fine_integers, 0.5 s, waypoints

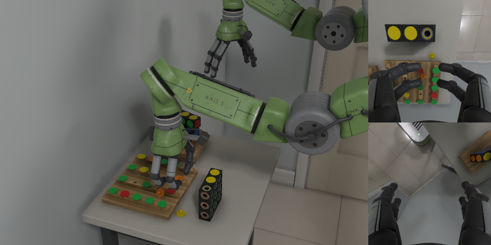R 461 -260 966, 0 0 -100, 65 76 0, 126, tips 18 -74 147, 18 74 147, -18 74 147, -18 -74 147. L 466 205 876, -8 0 -100, 4 100 0, 30, tips 18 23 131, 18 -23 130, -18 -23 131, -18 23 130. Base. Camera 156 949 1518, 31 -80 -52, -94 -35 -2
46114,-25986,96599,10962,29428,8,12610,1842,-7384,14667,1842,7367,14672,-1842,7367,14672,-1842,-7365,14673,46561,20523,87646,-602,-30649,18,2999,1842,2319,13076,1842,-2281,13040,-1842,-2282,13052,-1842,2254,13045,0,0,0

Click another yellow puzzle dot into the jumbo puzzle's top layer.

46014,-25980,96651,10961,29422,12,12610,1842,-7381,14668,1842,7362,14674,-1843,7362,14674,-1842,-7362,14674,43492,21565,80990,-703,-29297,-23,3010,1842,2311,13077,1842,-2251,13030,-1842,-2296,13044,-1842,2268,13037,0,0,-1
